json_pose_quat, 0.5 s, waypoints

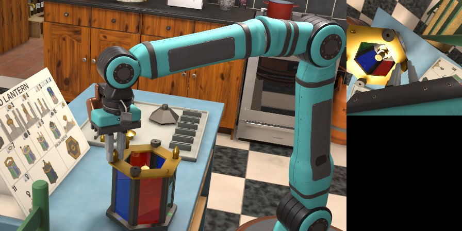R 697 132 190, 0 1 -100, 92 38 1, 17. Camera 789 1118 731, -21 -89 -39, -98 19 8
{"arm": {"position": [0.697, 0.132, 0.190], "rotation": [0.003, -0.555, -0.832, -0.005], "gripper": 0.017}}

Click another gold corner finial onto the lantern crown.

{"arm": {"position": [0.697, 0.131, 0.189], "rotation": [0.006, -0.554, -0.832, -0.001], "gripper": 0.030}}
